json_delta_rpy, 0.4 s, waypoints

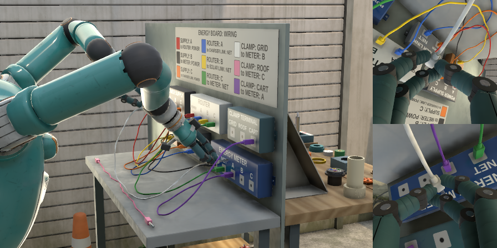R 596 -133 127, 69 -1 -73, 29 92 27, 0, tips 0 -6 143, 12 14 147, -12 -6 142. L 472 131 254, 61 29 -74, -66 70 -26, 0, tips 0 8 144, 12 -13 148, -12 3 143. Base. Camera 27 -1455 510, 34 92 -19, 94 -35 -1

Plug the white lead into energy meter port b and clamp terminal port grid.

{"right": {"position": {"x": 5.6, "y": -0.4, "z": -2.7}, "rotation": {"roll": 0.2, "pitch": -0.4, "yaw": 2.2}, "thumb": {"thumb_x": 0.0, "thumb_y": 11.8, "thumb_z": -4.9}, "index": {"index_x": 0.0, "index_y": -18.0, "index_z": -7.0}, "middle": {"middle_x": 0.0, "middle_y": -3.8, "middle_z": -1.9}}, "left": {"position": {"x": 12.5, "y": -89.9, "z": -3.1}, "rotation": {"roll": 0.2, "pitch": 0.1, "yaw": -13.5}, "thumb": {"thumb_x": 0.0, "thumb_y": -14.9, "thumb_z": -7.9}, "index": {"index_x": 0.0, "index_y": 18.0, "index_z": -8.1}, "middle": {"middle_x": 0.0, "middle_y": 5.9, "middle_z": -3.0}}}
